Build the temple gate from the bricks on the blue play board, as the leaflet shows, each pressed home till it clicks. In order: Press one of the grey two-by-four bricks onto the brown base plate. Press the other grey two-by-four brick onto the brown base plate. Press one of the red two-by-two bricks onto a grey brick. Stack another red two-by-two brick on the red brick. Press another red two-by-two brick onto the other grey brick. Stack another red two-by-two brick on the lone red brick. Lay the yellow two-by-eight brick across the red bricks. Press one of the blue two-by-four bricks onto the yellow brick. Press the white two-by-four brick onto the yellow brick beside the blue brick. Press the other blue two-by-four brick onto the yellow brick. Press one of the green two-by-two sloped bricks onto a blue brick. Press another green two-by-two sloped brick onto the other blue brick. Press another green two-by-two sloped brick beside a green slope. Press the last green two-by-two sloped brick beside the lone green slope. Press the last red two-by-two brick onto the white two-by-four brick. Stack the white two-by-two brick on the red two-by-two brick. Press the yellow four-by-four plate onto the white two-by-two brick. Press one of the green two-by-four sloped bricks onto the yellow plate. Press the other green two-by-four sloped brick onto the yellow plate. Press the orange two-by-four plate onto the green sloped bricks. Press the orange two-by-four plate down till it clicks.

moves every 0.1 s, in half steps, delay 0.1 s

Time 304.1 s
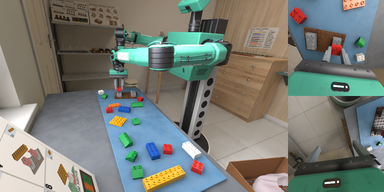C525 R458556530500600500525500403110e477511620 L466587464500600500401500483031e523521390

L503516498
L503506498
hold
hold
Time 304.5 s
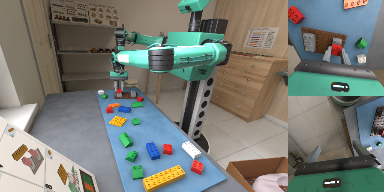C525 R458556530500600500525500403110e477511620 L466590463499600501401500483031e523523389

L501498502
hold
L500498500
L501498497
L502498496
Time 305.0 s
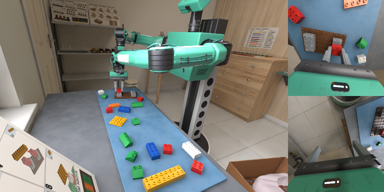C525 R458556530500600500525500403110e477511620 L466590464500600500401500483031e523523390

L504498495
L506498498
L507498503
hold
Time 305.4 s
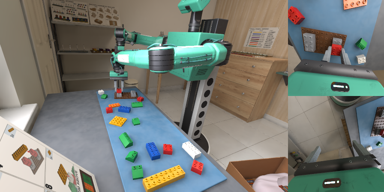C525 R458556530500600500525500403110e477511620 L466590463500600500401500483031e523523389

L501500502
L499502498502500499500
L501506497
L502514496
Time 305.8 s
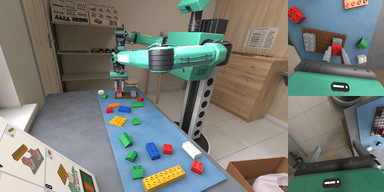C525 R458556530500600500525500403110e477511620 L466590464500600501401500483031e523523389

L502522496
L502518496
hold
hold
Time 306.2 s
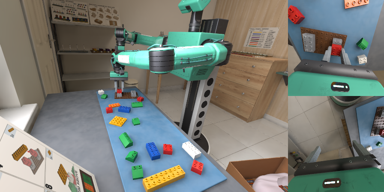C525 R458556530500600500525500403110e477511619 L466591464500600501401500483031e523524389

L503508498500500500500
L502500499
L503498501
L503498501500500500511
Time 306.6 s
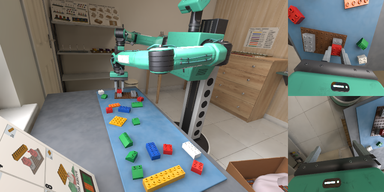C525 R458556530500600500525500403110e477511619 L466591464500600501401500483031e523524389

hold
hold
L503498498
L503494498
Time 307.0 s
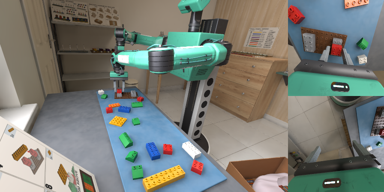C525 R458556530500600500525500403110e477511620 L466591464500600501401500483042e523524389

L502482499e498488501
L502468499e498478501
L507460493501496502500
L512462482501490502500
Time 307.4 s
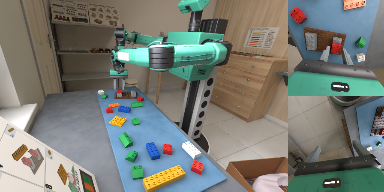C525 R458556530500600500525500403110e477510620 L467586463500600501401500483042e523521389

L522478464500482500500
L534492451499474498503
L552502441499462498500
L568506440500452500500e552498437
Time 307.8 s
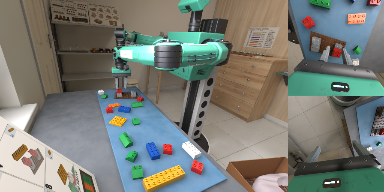C525 R458556530500600500525500403110e477510620 L472582455500600501406500466045e528519382

L582508457500448500500
L591506478499448498500
L592506501499450498500
L585506516499456498500
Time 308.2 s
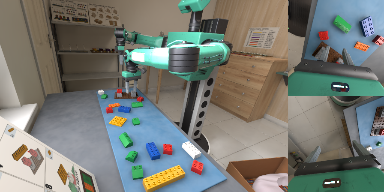C525 R458556530500600500525500403110e477511620 L490584447499600500426499432045e540519369

L565504519499468498500
L543502514501480497500
L523500509
L509500503500498500500
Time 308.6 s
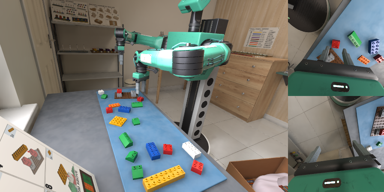C525 R458556530500600500525500403110e477511620 L503585450500600500443500418045e543520367

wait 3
L502498499
hold
hold
L502512499
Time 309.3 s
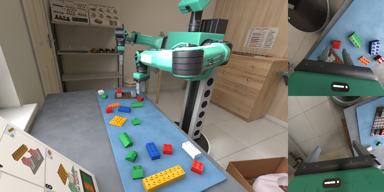C525 R458556530500600500525500403110e477511620 L503585450500600500443500418045e543520367

L501526497e500512500
L501538497e500518500
L500542500e496522505
L502538499
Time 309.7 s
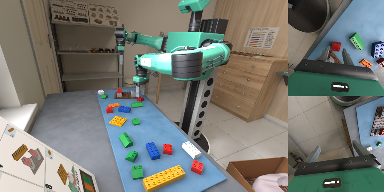C525 R458556530500600500525500403110e477511620 L503592450500600500443500418045e543523367

L502528499
L502516499
L503504501500498500474
hold
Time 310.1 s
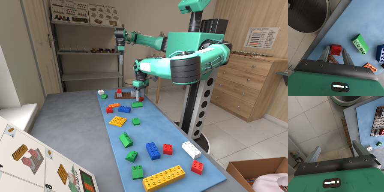C525 R458556530500600500525500403110e477511620 L502597450500600500443500418045e543526367

L502498499
hold
L502496499
L502482499
L502464499
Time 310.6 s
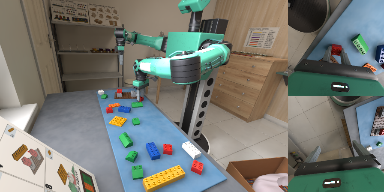C525 R458556530500600500525500403110e477511620 L502597450500600500443500418031e543526367

L497452502500496500500
L487448506500490500500
L467460512500480500500
L446472519500466500500
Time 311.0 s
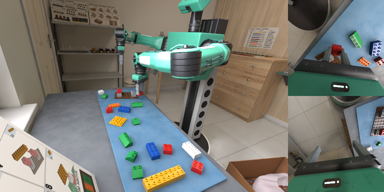C525 R458556530500600500525500403110e477511620 L500587451500600500448500414031e542522368

L422476528501452502500e453486545
L405476534499440503500
L402476537499438503500
L410478534499444503500
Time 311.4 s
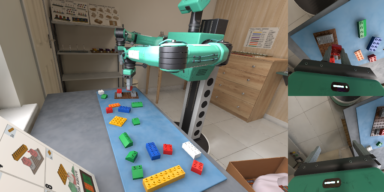C525 R458556530500600500525500403110e477511620 L481582458500600500485500401031e532519377

L432486524499456503500
L453494517501468502500
L475508509501482502500
L491518504
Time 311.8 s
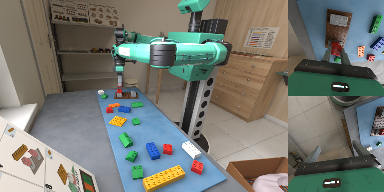C525 R458556530500600500525500403110e477511619 L467579463500600500516500401031e524518388

L500514500
hold
hold
L502498499
hold
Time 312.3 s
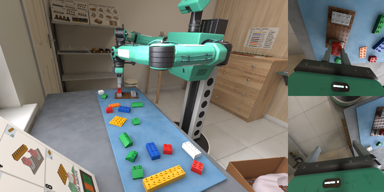C525 R458556530500600500525500403110e477511619 L467582464500600500517500401031e523520389

hold
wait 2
L502510499500498500500
L501520497501498497500
L501516497
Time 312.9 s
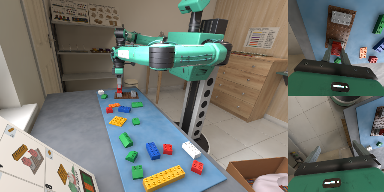C525 R458556530500600500525500403110e477511620 L466584464500600500517500402031e523521389

L503508498
hold
hold
L502500499
L499500498
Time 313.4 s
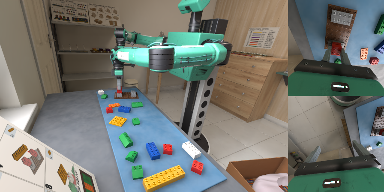C525 R458556530500600500525500403110e477511620 L466585463501600500518500402031e523522389

L501498497
L505498497
L506498498e500496500
L507498503e498496504
